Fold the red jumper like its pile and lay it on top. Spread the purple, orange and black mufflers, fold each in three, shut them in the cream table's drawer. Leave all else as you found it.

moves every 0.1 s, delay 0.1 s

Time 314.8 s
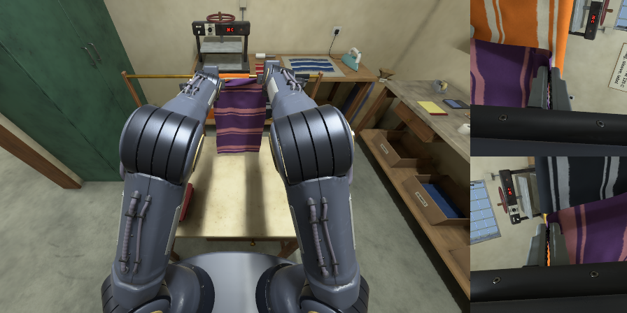C550 R529582422499542591500591458003e525542291 L479586421499542591500409542002e476543291 E500550

B486497500
B476494500
B466492500
B456489500
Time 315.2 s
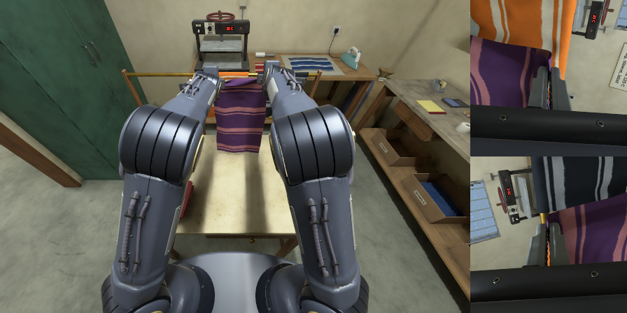C550 R529582421499542591500591458003e526542287 L479587421499542591500409542002e477542288 E500550

B449488500
B442486500
B437485500
B435484500
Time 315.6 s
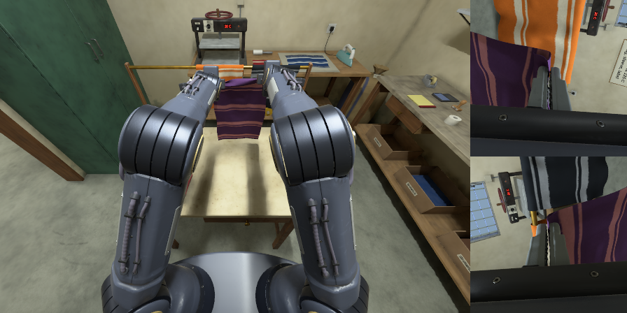C550 R529582421499542591500591458003e526542287 L479586421499542591500409542002e477543287 E500550

B434484499
B434485499
B436485500
B441486500
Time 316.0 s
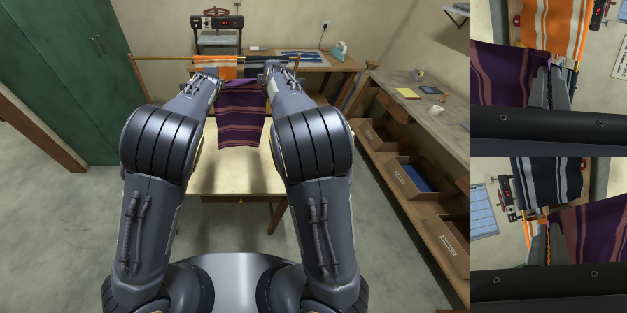C550 R529582422499542591500591458003e526542288 L479586421499542591500409542002e477543288 E500550

B446487500
B452489500
B461491500
B471493500
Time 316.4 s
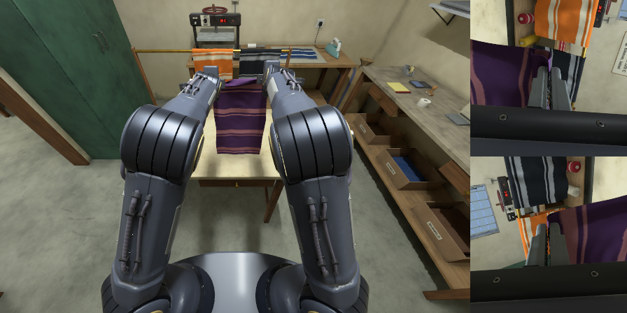C550 R529582422499542591500591458003e525542292 L479587422499542591500409542002e476543292 E500550

B482495500
B491498500
hold
hold
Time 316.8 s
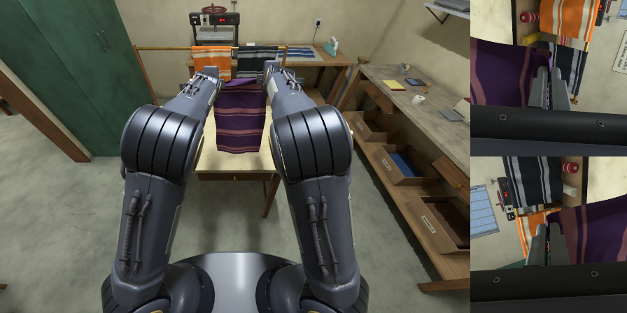C550 R529582422499542591500591458003e525542292 L479586422499542591500409542002e476543292 E500550

hold
hold
hold
hold
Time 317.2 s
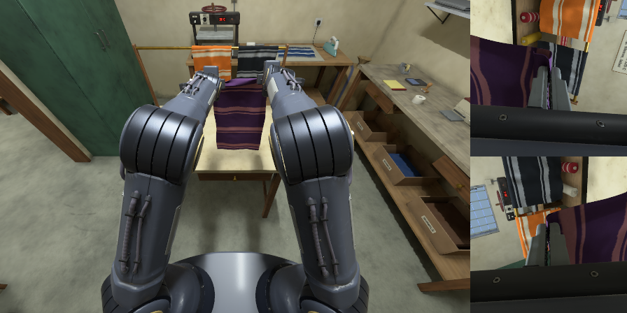C550 R529582422499542591500591458003e525542291 L479586421499542591500409542002e476543292 E500550

hold
hold
hold
hold
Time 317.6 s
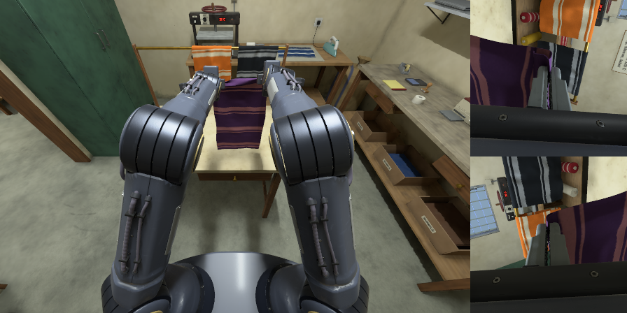C550 R529582422499542591500591458003e525542291 L479586421499542591500409542002e476543291 E500550

hold
hold
hold
hold
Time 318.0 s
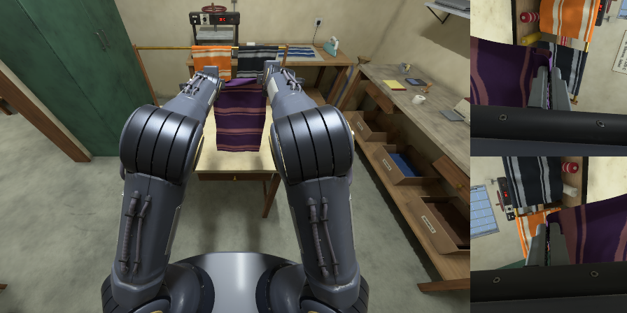C550 R529582422499542591500591458003e525542291 L479586421499542591500409542002e476543291 E500550

hold
hold
hold
hold
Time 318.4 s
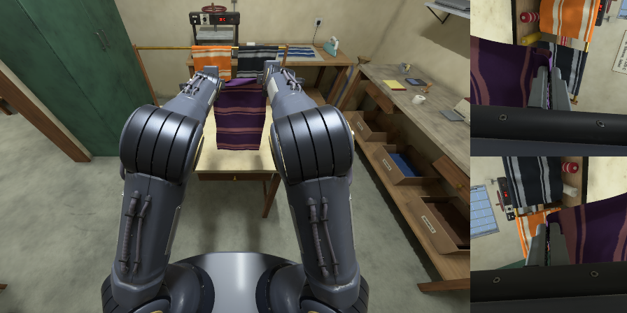C550 R529582422499542591500591458003e525542291 L479586421499542591500409542002e476543291 E500550

hold
hold
hold
hold
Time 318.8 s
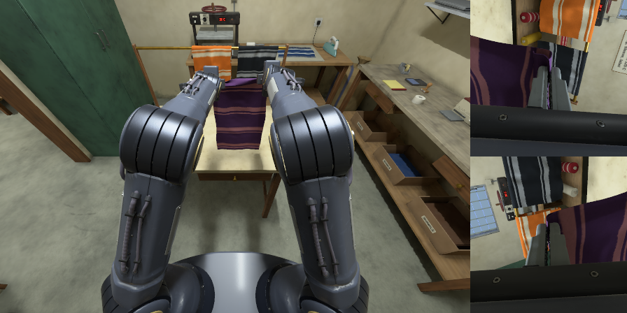C550 R529582422499542591500591458003e525542291 L479586421499542591500409542002e476543291 E500550

hold
hold
hold
hold
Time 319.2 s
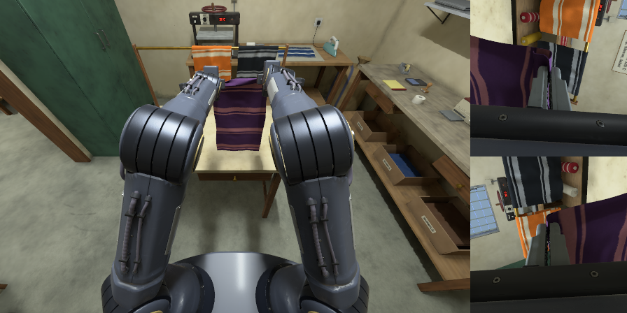C550 R529582422499542591500591458003e525542291 L479586421499542591500409542002e476543291 E500550

hold
hold
hold
hold
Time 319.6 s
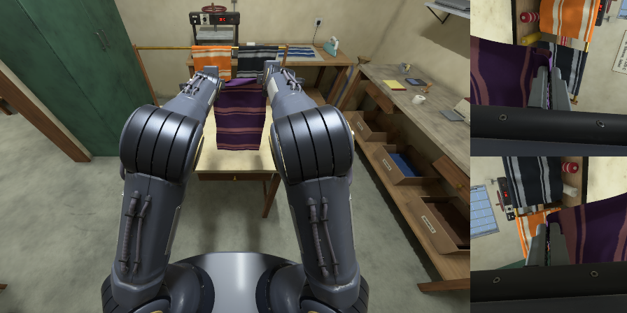C550 R529582422499542591500591458003e525542291 L479586421499542591500409542002e476543291 E500550

hold
hold
R499500503 L499500503
R498502509 L498502509
R496505515499500500500 L496504515499500500500
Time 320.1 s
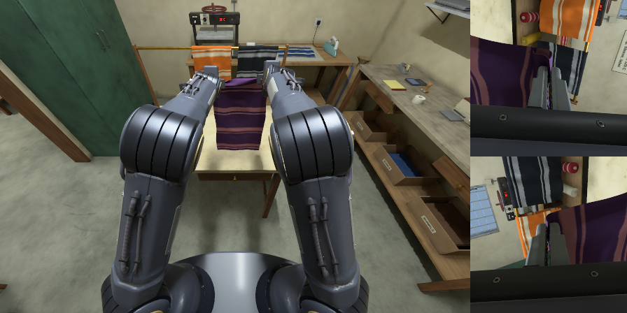C550 R529582423499542591500591458003e525543293 L478587423499542591500409542002e476544294 E500550

R495505519498500500500 L495505519498500500500
R495504520 L495504520
R496504520499500500500 L496505520499500500500
R496504519 L496504519499500500500
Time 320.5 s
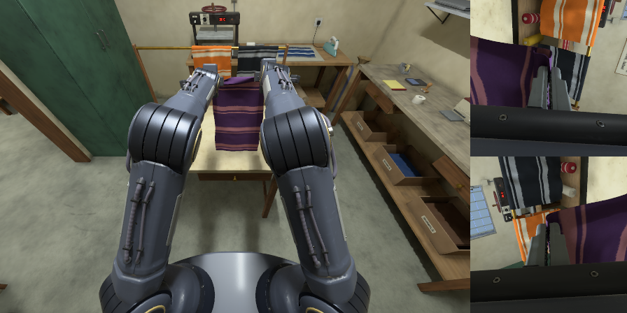C550 R527585431499544590500590456003e523550301 L477589431499544590500410544002e473549302 E500550

R495504520499500500500 L495505519499500500500
R495505520499500500500 L495505520499500500500
R496505519499500500500 L496505519499500500500
R497504515 L497503515499500500500
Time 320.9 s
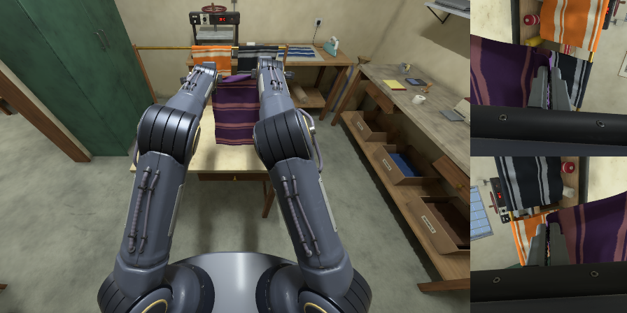C550 R525588440500546589500589454003e522558310 L475592440499546589500411546002e470556311 E500550

R498502509 L498501509
R499499503500500500500 L499500503
R500499500
L500499499
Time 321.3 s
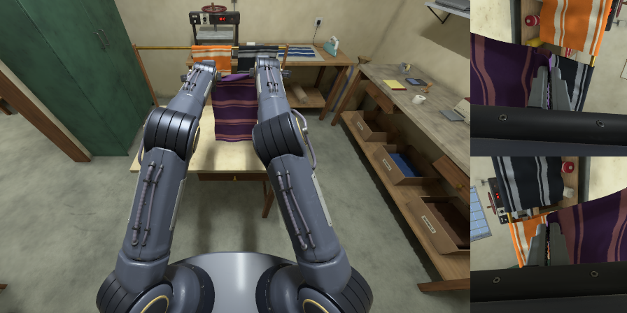C550 R524589444500547588500588453003e523562313 L474593444499547588500412547002e469558313 E500550

hold
hold
hold
L500499498
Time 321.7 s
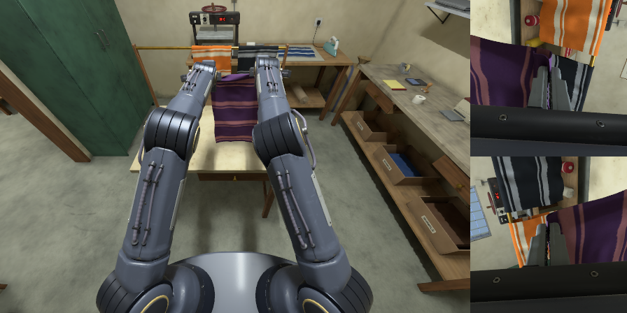C550 R524589444500547588500588453003e523562313 L474593444499547588500412547002e469559313 E500550

hold
R500498498
hold
hold
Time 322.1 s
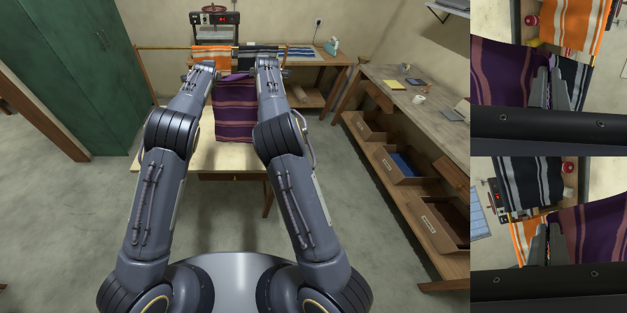C550 R524588444500547588500588453003e523562313 L474593444499547588500412547002e469558313 E500550

hold
hold
hold
hold
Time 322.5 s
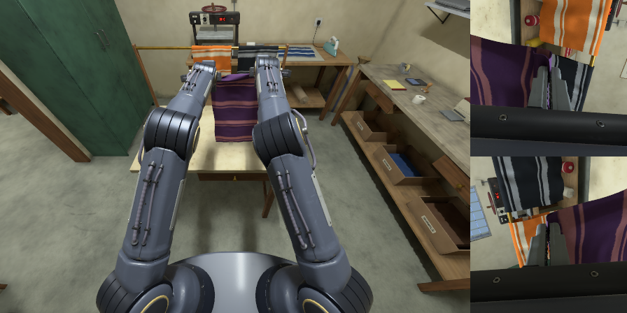C550 R524588444500547588500588453003e523562313 L474593444499547588500412547002e469558313 E500550

hold
hold
hold
hold
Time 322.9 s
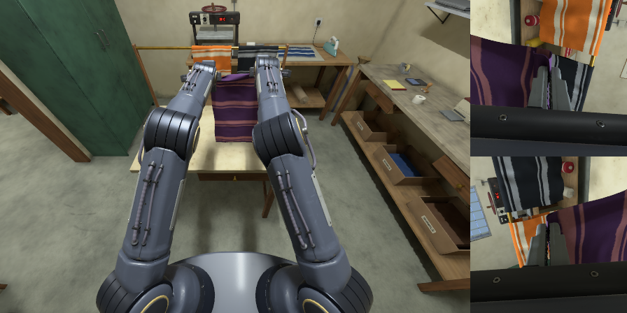C550 R524588444500547588500588453003e523562313 L474593444499547588500412547002e469558313 E500550

hold
hold
R501502476496500500500 L500502476496500500500
R501505453492500500500e492470467 L500505454492500500500
R499505440490500500500e492467460 L500504441490500500500
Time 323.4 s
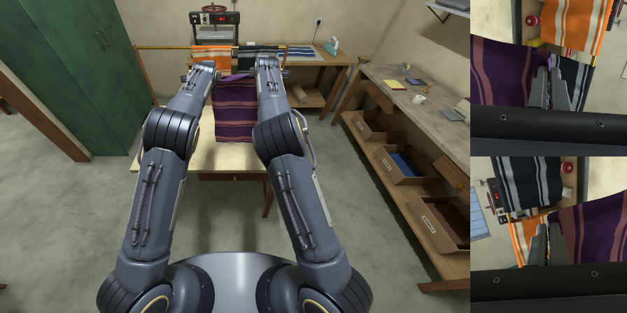C550 R524590438499551586501586449003e521554304 L474594437499550586500414550002e469551305 E500550

R500508444489500500500e495475465 L499507444489500500500
R501513449488500500500e496479469 L500512449488500500500
R501515452487500500500e497483472 L500515452487500500500
R500518455487500500500e498488477 L500519455487500500500
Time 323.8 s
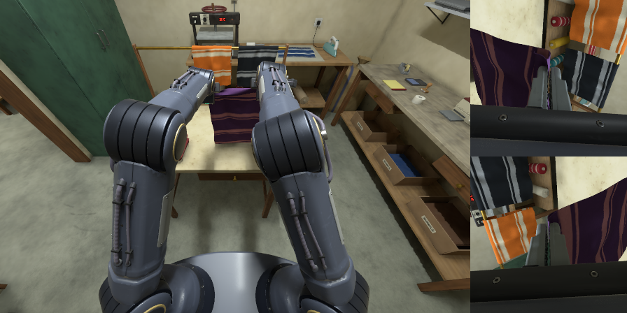C550 R524594416499563578501578437003e520544291 L474598416500563578500422563002e468541292 E500550

R500522459487500500500 L499522459487499500500
R500526465488500500500 L500526464488499500500
R501530468488501500500 L500530467488500500500e501497494
R501532470487501500500 L500532470487500501500
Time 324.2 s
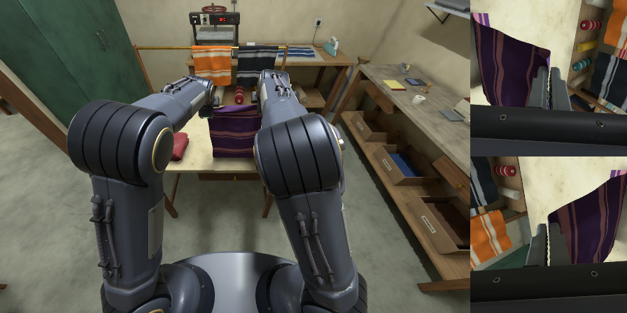C550 R524604400499576565501565424003e520541285 L474608399499576565499435576002e467538287 E500550

R500532472488500500500 L500531473488500500500
R500529477489500500500 L500529477489500500500
R500525480490500500500 L500525480490500500500
R501520485492500500500e496504505 L500520485492500500500
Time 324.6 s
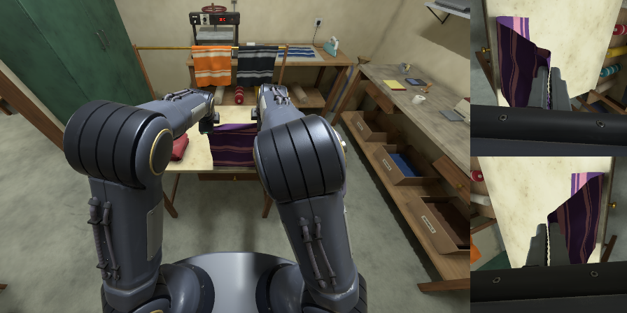C550 R524617389499586552501552414003e519541285 L474621389499586552499448586002e467538288 E500550

R501515489495500500500 L500515489494500500500
R500507494497500500500 L500508494
R500502497 L500502497
hold
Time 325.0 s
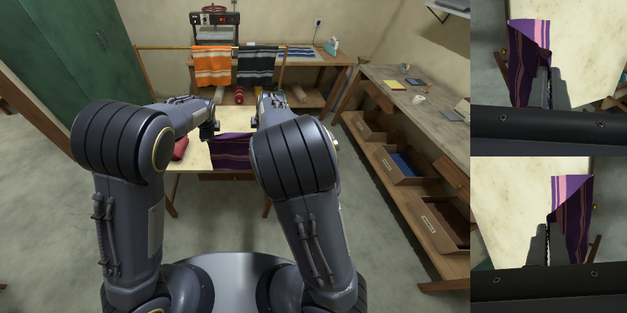C550 R525622386499589545501545411003e518542285 L474627385500589545499455589002e467539289 E500550

hold
L500499499
hold
R500499500
